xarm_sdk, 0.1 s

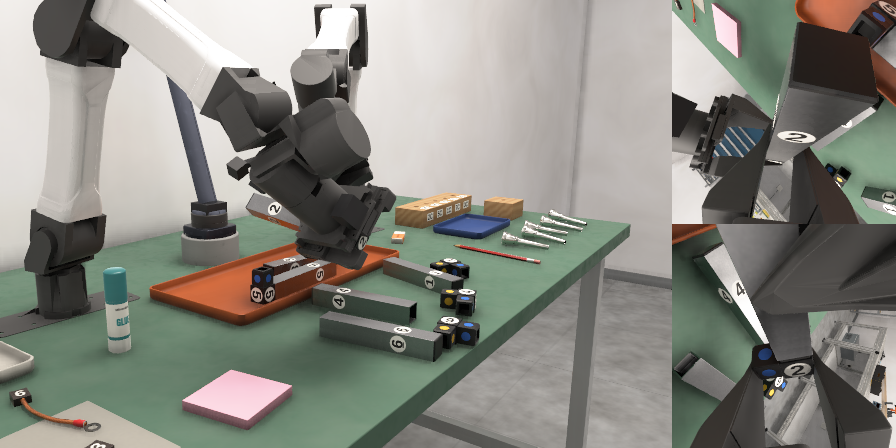R 386 -77 902, 17 76 -63, 5 63 78, 46. L 311 -80 924, 57 -41 -71, -21 77 -61, 24. Camera 868 -680 1103, -63 74 -22, 76 65 1
right.set_servo_cartesian([386.1, -77.2, 902.4, 129.0, 4.0, 170.4])
right.set_gripper_position(521)
left.set_servo_cartesian([310.7, -79.7, 924.1, -139.6, 20.8, -148.1])
left.set_gripper_position(277)

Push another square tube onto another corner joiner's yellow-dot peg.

right.set_servo_cartesian([387.8, -76.0, 903.9, 128.7, 4.4, 170.7])
right.set_gripper_position(408)
left.set_servo_cartesian([317.1, -77.7, 924.5, -139.5, 20.9, -148.3])
left.set_gripper_position(163)
